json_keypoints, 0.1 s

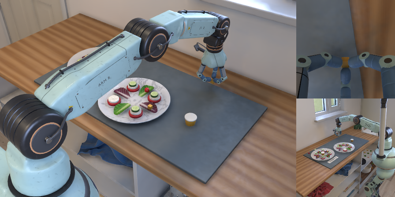R 715 -61 53, 10 -1 -100, 75 -65 8, 12, tips 0 -15 132, 12 7 133, -12 7 132. Base. Camera -267 -574 829, 59 51 -63, 65 -76 -2
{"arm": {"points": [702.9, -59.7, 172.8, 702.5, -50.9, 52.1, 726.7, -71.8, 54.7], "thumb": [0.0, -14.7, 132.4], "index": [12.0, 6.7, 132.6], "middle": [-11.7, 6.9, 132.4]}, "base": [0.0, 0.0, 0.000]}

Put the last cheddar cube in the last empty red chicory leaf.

{"arm": {"points": [669.3, -26.2, 188.2, 673.2, -21.2, 67.9, 688.7, -33.8, 69.6], "thumb": [0.0, -12.8, 130.9], "index": [8.3, 4.8, 130.4], "middle": [-9.9, 6.2, 131.4]}, "base": [-0.1, -0.2, 0.000]}
